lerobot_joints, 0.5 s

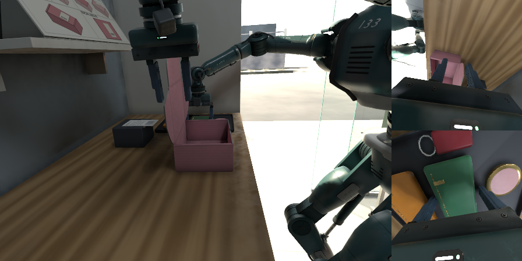R joints 99 34 -125 64 -68 68 -67, 576 -295 17, -1 0 -100, -100 0 1, 100. L joints 111 41 -101 67 -65 94 -60, 554 261 233, -2 -21 -98, 100 5 -3, 44. Torso joints 348. Base. Camera 453 685 303, 14 -94 -32, -99 -13 -5
{"right_j1.pos": 99.1, "right_j2.pos": 34.1, "right_j3.pos": -124.8, "right_j4.pos": 64.0, "right_j5.pos": -68.5, "right_j6.pos": 68.0, "right_j7.pos": -66.9, "right_grip.pos": 91, "left_j1.pos": 110.9, "left_j2.pos": 40.8, "left_j3.pos": -101.3, "left_j4.pos": 67.3, "left_j5.pos": -65.2, "left_j6.pos": 93.9, "left_j7.pos": -60.0, "left_grip.pos": 40, "t1.pos": 347.9, "forward.pos": 0.0, "left.pos": 0.0, "turn_left.pos": 0.0}

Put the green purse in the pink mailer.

{"right_j1.pos": 99.3, "right_j2.pos": 34.3, "right_j3.pos": -124.8, "right_j4.pos": 64.4, "right_j5.pos": -68.5, "right_j6.pos": 68.0, "right_j7.pos": -66.6, "right_grip.pos": 91, "left_j1.pos": 110.9, "left_j2.pos": 40.8, "left_j3.pos": -101.3, "left_j4.pos": 67.3, "left_j5.pos": -65.2, "left_j6.pos": 93.9, "left_j7.pos": -60.0, "left_grip.pos": 40, "t1.pos": 347.9, "forward.pos": -0.1, "left.pos": 0.0, "turn_left.pos": 0.0}
